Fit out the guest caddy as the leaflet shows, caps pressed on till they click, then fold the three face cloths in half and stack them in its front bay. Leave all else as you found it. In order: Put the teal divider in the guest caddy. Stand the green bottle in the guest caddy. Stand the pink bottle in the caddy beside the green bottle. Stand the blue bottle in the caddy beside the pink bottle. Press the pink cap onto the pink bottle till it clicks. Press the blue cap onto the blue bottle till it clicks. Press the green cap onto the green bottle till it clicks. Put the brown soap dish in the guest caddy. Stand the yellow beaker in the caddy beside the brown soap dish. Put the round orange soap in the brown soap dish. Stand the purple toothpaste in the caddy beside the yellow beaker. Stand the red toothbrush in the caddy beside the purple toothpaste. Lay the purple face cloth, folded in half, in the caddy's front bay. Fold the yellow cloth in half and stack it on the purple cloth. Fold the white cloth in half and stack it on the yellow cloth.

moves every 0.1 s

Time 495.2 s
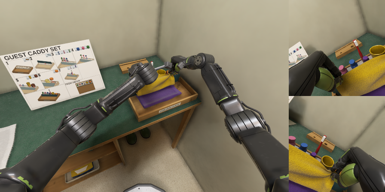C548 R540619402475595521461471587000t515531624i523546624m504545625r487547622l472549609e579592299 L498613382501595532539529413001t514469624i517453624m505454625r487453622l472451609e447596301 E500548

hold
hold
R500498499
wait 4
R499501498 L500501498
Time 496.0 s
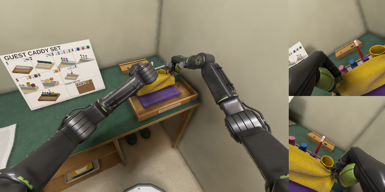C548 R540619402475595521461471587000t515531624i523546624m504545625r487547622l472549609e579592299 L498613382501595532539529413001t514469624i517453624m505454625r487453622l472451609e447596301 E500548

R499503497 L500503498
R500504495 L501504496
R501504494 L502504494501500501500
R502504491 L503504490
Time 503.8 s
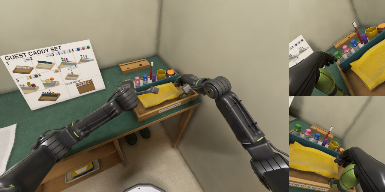C548 R546619365480596522482475595046t515516624i521577626m504577625r488578622l473580609e597609272 L487620359505595530525528407090t515506624i521401626m504401625r487401621l473402606e425608289 E500548

R494495472494512499500 L456497496496510499500
R494495472494512499500 L456497495496510499500
R494496474495512499500 L456496495496509499500
R495496476495511499500 L457496495496509499500e457482480
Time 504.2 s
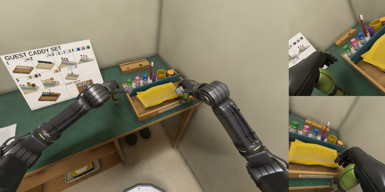C548 R544618352485597517502483598046t515516624i521577626m504577625r488578622l473580609e595612270 L467619357511597522510521403090t515506625i521401626m504401625r487401621l473402606e406604281 E500548

R496497482496507499500 L457497496496509499500e458478480
R497498489497504499500 L458497496496509499500
L462497496496508499500
L469497496497507499500
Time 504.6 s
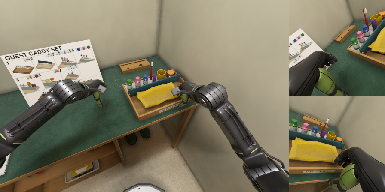C548 R543617348487598515507486599046t515516624i521577626m504577625r488578622l473580609e593613270 L451619355514598516499516401090t515506625i521401626m504401625r487401621l473402606e390594272 E500548

R501499499 L479497497498505500500
L487498498499503500500
hold
L499499499
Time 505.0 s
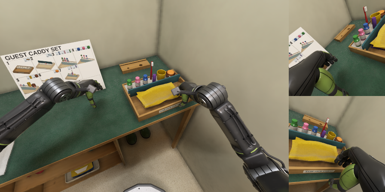C548 R543617348487598514507486599046t515516624i521577626m504577625r488578622l473580609e593613270 L445619355515598513494514401090t515506625i521401626m504401625r487401621l473402606e385591268 E500548

hold
hold
R500499499
hold
R500500499 L502499499
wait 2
R501499499
hold
B500500501
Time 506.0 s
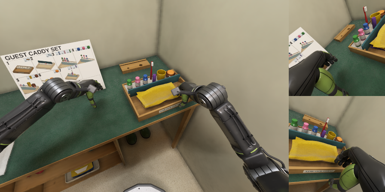C548 R543617348487598514507486599046t515516624i521577626m504577625r488578622l473580609e593613270 L445619355515598513494514401090t515506625i521401626m504401625r487401621l473402606e385591269 E500548

B500502508
B500507521
B499512537
B499516550
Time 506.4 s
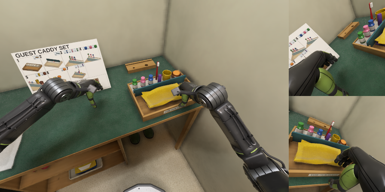C548 R543618348487598514507486599046t515516624i521577626m504577625r488578622l473580609e592613270 L445619355515598513494514401090t515506625i521401626m504401625r487401621l473402606e384591268 E500548

B498519561
B498522568
B498523572
B498523572
